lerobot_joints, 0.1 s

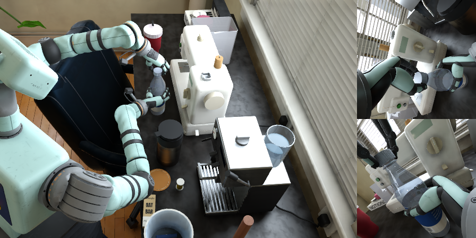R joints 48 8 -45 79 114 75 -41, 649 14 115, 83 52 -19, 53 -85 0, 54, tips 10 7 105, 18 75 108, 5 71 106. L joints 83 32 -45 78 86 -82 6, 640 13 223, 30 13 -94, -40 92 0, 25, tips 15 -20 104, 17 -59 106, 3 -56 104. Torso joints 193. Camera -102 -584 1082, 54 35 -77, 62 -78 8
{"right_j1.pos": 48.2, "right_j2.pos": 7.9, "right_j3.pos": -44.9, "right_j4.pos": 79.1, "right_j5.pos": 114.3, "right_j6.pos": 74.6, "right_j7.pos": -40.5, "right_grip.pos": 67, "right_thumb_x.pos": 10.4, "right_thumb_y.pos": 6.6, "right_thumb_z.pos": 105.4, "right_index_x.pos": 17.9, "right_index_y.pos": 74.9, "right_index_z.pos": 107.9, "right_middle_x.pos": 5.3, "right_middle_y.pos": 71.1, "right_middle_z.pos": 105.9, "left_j1.pos": 82.9, "left_j2.pos": 31.8, "left_j3.pos": -45.5, "left_j4.pos": 78.0, "left_j5.pos": 86.2, "left_j6.pos": -81.8, "left_j7.pos": 6.5, "left_grip.pos": 31, "left_thumb_x.pos": 14.6, "left_thumb_y.pos": -19.9, "left_thumb_z.pos": 104.1, "left_index_x.pos": 16.6, "left_index_y.pos": -59.5, "left_index_z.pos": 105.7, "left_middle_x.pos": 2.8, "left_middle_y.pos": -56.0, "left_middle_z.pos": 104.3, "t1.pos": 193.1}

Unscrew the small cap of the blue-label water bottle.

{"right_j1.pos": 48.3, "right_j2.pos": 7.7, "right_j3.pos": -44.9, "right_j4.pos": 78.5, "right_j5.pos": 114.4, "right_j6.pos": 74.5, "right_j7.pos": -40.2, "right_grip.pos": 48, "right_thumb_x.pos": 12.9, "right_thumb_y.pos": 42.7, "right_thumb_z.pos": 99.3, "right_index_x.pos": 16.2, "right_index_y.pos": 54.2, "right_index_z.pos": 108.0, "right_middle_x.pos": 5.1, "right_middle_y.pos": 62.8, "right_middle_z.pos": 104.5, "left_j1.pos": 84.3, "left_j2.pos": 30.8, "left_j3.pos": -44.6, "left_j4.pos": 73.0, "left_j5.pos": 91.8, "left_j6.pos": -84.1, "left_j7.pos": 11.4, "left_grip.pos": 13, "left_thumb_x.pos": 17.9, "left_thumb_y.pos": -45.1, "left_thumb_z.pos": 95.1, "left_index_x.pos": 17.1, "left_index_y.pos": -39.6, "left_index_z.pos": 99.6, "left_middle_x.pos": 3.3, "left_middle_y.pos": -48.6, "left_middle_z.pos": 101.9, "t1.pos": 192.8}
